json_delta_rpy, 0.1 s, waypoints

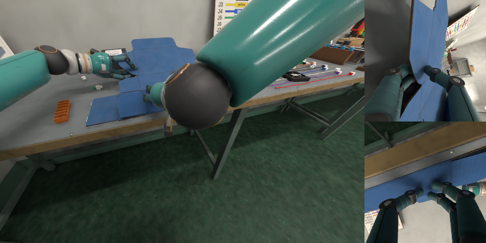R 497 94 839, 80 38 -47, -30 92 24, 11, tips 0 -12 141, 12 20 143, -12 11 143. L 677 257 851, 70 -64 -30, -10 -51 85, 0, tips 0 5 143, 12 -10 145, -12 -10 146. Base. Head 6 42. Camera 189 9 1022, 74 8 -67, 10 -99 0

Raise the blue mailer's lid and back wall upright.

{"right": {"position": {"x": 2.6, "y": -2.8, "z": -9.6}, "rotation": {"roll": -1.4, "pitch": -0.1, "yaw": 0.1}, "grip": 0.26, "thumb": {"thumb_x": 0.0, "thumb_y": -14.2, "thumb_z": 5.0}, "index": {"index_x": 0.0, "index_y": 6.0, "index_z": 6.2}, "middle": {"middle_x": 0.0, "middle_y": 11.7, "middle_z": 3.0}}, "left": {"position": {"x": 0.1, "y": -3.8, "z": 0.9}, "rotation": {"roll": -0.7, "pitch": 0.6, "yaw": -0.3}, "thumb": {"thumb_x": 0.0, "thumb_y": -8.9, "thumb_z": -4.9}, "index": {"index_x": 0.0, "index_y": 9.3, "index_z": -4.0}, "middle": {"middle_x": 0.0, "middle_y": 13.8, "middle_z": -6.8}}, "base": {"forward": 0.3, "left": -0.5, "turn_left": 0.0}, "head": {"pan": -0.2, "tilt": -1.0}}
